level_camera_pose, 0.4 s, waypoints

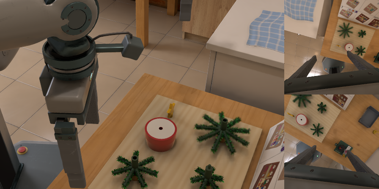R -98 463 402, 0 100 0, -6 0 -100, 128. L 99 396 798, 0 100 0, -6 0 -100, 128. Base. Camera 726, 0 65 76, 100 0 0
R476616350500600500494500400128 L525599450500600500494500400128 B500500500

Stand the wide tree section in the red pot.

R475616350500600500494500400128 L525599449500600500494500400128 B504511500
